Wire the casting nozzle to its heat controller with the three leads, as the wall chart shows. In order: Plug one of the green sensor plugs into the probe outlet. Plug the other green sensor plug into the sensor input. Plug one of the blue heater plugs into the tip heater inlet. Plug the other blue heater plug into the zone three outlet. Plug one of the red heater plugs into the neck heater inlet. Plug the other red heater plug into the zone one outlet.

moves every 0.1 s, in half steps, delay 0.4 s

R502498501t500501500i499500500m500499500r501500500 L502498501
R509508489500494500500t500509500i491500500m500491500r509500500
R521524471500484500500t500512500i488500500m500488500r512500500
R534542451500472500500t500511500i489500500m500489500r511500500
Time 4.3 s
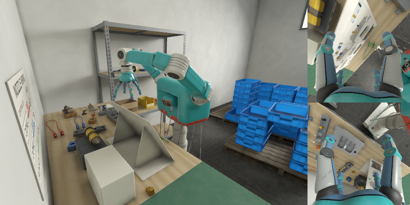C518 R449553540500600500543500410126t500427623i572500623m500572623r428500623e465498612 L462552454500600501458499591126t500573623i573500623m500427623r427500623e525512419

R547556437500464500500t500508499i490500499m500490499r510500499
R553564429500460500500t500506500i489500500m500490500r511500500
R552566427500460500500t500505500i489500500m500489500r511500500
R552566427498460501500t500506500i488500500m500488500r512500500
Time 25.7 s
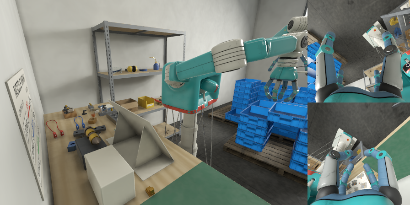C518 R630543398500600500417500444039t500474623i527500623m500526623r474500623e559501377 L672519445499600500432499427126t500573623i573500623m500427623r427500623e683491512

R496496501 B502587477
R494496500499502498500 B492587478
B478582510
B471581512
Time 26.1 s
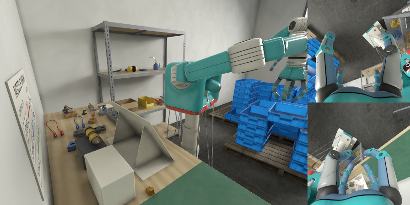C518 R638543400500600500421500438039t500474623i527500623m500526623r474500623e571501374 L678519449499600500437499422126t500573623i573500623m500427623r427500623e684491518

B464580505
B456579499
R493496498500500500500 B449577495
B443575494
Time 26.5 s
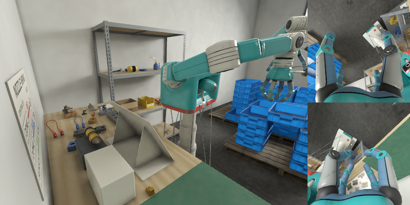C518 R623543400500600500415500447039t500474623i527500623m500526623r474500623e555501379 L667519445499600500429499429126t500573623i573500623m500427623r427500623e682491512

B439573493
B435571490
B432569487
R497498503 B432567487
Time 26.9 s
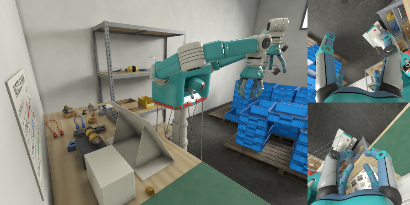C518 R600543412500600500411500454039t500474623i527500623m500526623r474500623e533501396 L648519454499600500424499435126t500573623i573500623m500427623r427500623e669491520

L497496505 B433564489
B434562489
B437560490
B440558491
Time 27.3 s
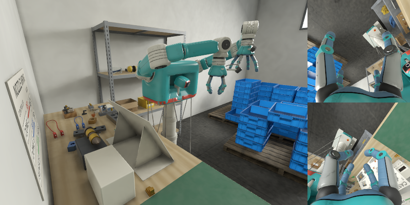C518 R571543433500600500407500462039t500474623i527500623m500526623r474500623e504501422 L623519470499600500418499442126t500573623i573500623m500427623r427500623e650491532

B444556494
B449554497
B456552501
R499498498 L500498500 B464551505
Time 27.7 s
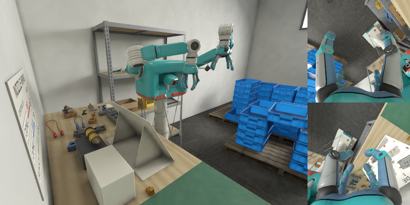C518 R546543454500600500404500471039t500474623i527500623m500526623r474500623e477501450 L600519486499600500413499450126t500573623i573500623m500427623r427500623e633491546

B471550509
B480549513
hold
hold
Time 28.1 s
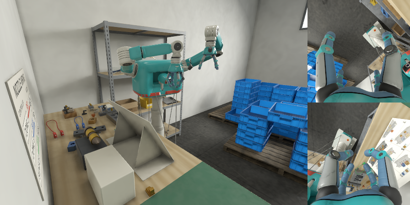C518 R529543470500600500403500477039t500474623i527500623m500526623r474500623e459501472 L586519499499600500410499456126t500573623i573500623m500427623r427500623e622491557

hold
hold
hold
hold
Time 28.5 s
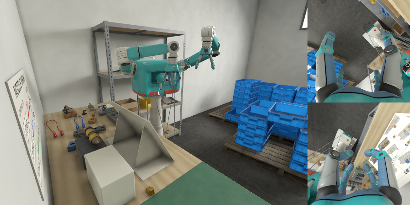C518 R528543475500600500403500476039t500474623i527500623m500526623r474500623e455501478 L584519504500600500411500455126t500573623i573500623m500427623r427500623e619491562

hold
hold
hold
hold
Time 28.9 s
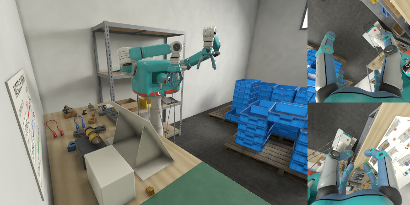C518 R530543474500600500403500475039t500474623i527500623m500526623r474500623e458501477 L585519504499600500411499454126t500573623i573500623m500427623r427500623e619491565

B500500500
R501498504502500499500
R502502501503498497500
R513504511507494494500 L504498507500498500500
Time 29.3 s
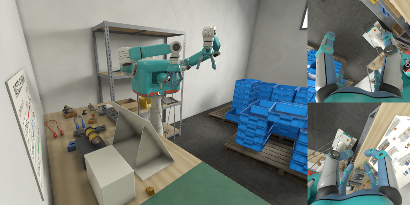C518 R529543475500600500403500476039t500474623i527500623m500526623r474500623e458501477 L585519504499600500411499454126t500573623i573500623m500427623r427500623e619491564

R517498524509492489500e500500500 L503494518
R512502522515494486500e496498499 L498494507
R513504515519496484500e487504497 L496498495500502500500
R518506520521494480500e486508496 L498500494
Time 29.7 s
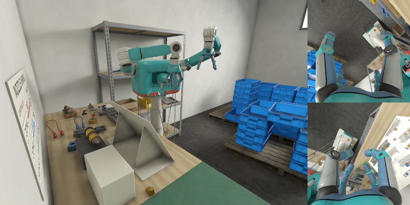C518 R530544473501600502403502475039t500474623i527500623m500526623r474500623e457502477 L586520502499600500411499454126t500573623i573500623m500427623r427500623e619491562

R525500528522494475500e486508496 L500498500
R526494532524494473500e480512495
R527490530527496470500e480512495 L495494504
R532488526530498465500e478512496
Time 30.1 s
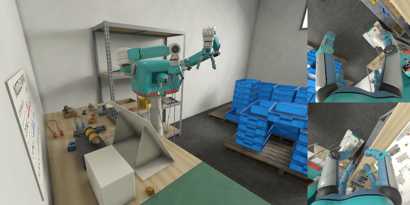C518 R534545479511598514405515471039t500474623i527500623m500526623r474500623e456502477 L586519504499600500411499454126t500573623i573500623m500427623r427500623e619491564

R536482523530500460500e478510496
R538472518530504458500e472516495
R538464510529510455500e476512496
R539458499528516453500e472512497 L499498502
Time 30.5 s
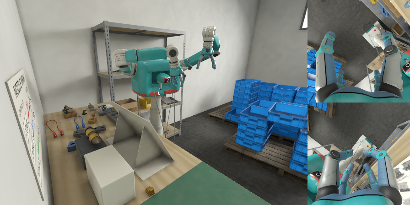C518 R540544485531590532412540473039t500474623i527500623m500526623r474500623e453504476 L585519504499600500411499454126t500573623i573500623m500427623r427500623e619491564

R537452483528522453500e472514497
R535450468528528453500e470516498
R529452448524536454500e470518498
R521456428523544456500e468518498
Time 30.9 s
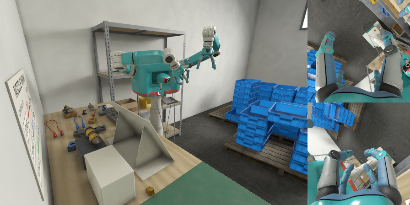C518 R550537488558566547429570489039t500474623i527500623m500526623r474500623e448506475 L585519504499600500411499454126t500573623i573500623m500427623r427500623e619491564

R509462406523552463500e465520500
R495474387522560469500e465516501
R481490372520566476500e465520501
R463510361520572484500e464516504
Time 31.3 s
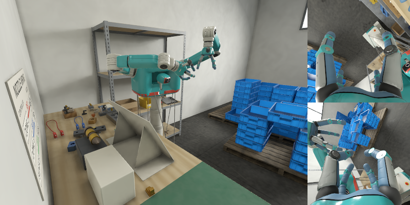C518 R558527479586533540458589517039t500474623i527500623m500526623r474500623e442509475 L586519504499600500411499454126t500573623i573500623m500427623r427500623e619491564

R445526355525576493500
R424550355532578502500e468516505
R408562364541578505500e468520505
R402572386550572509500e472514506
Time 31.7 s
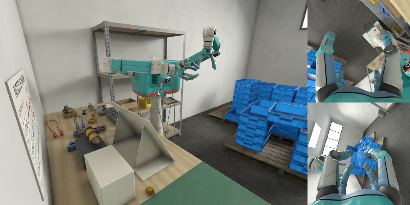C518 R556523453600510500491590543039t500474623i527500623m500526623r474500623e434513475 L586519504499600500411499454126t500573623i573500623m500427623r427500623e619491564

R405574412558564507500e482514503
R414570439565558501500e485510504
R429560462569550493500e490508503
R443550481571546486500e494508502
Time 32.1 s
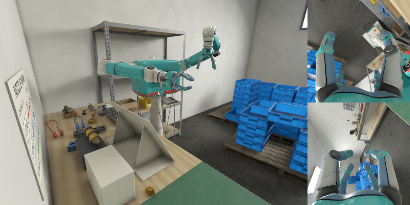C518 R539535422585518451520576562039t500474623i527500623m500526623r474500623e427516476 L585519504499600500411499454126t500573623i573500623m500427623r427500623e619491564

R457538495573542480500e496506501
R471532508572538476500e500508500
R482522517572534474500e502506499
R488518524572532474500e502508499
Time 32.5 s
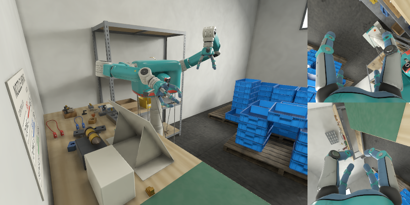C518 R521550409562546437549540577039t500474623i527500623m500526623r474500623e424519477 L586519504499600500411499454126t500573623i573500623m500427623r427500623e619491564

R489510528570530474500
R488506530569528479500
R481500530566526484500
R472498526564524490500e504490499
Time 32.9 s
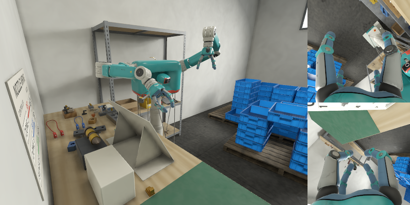C518 R515558411556567451572489568039t500474623i527500623m500526623r474500623e424520477 L585519504499600500411499454126t500573623i573500623m500427623r427500623e619491564

R453498519562522499500e501484502
R430494511556518507500e499478502
R414492505546514516500e501474502
R402490498535512521500e497468505
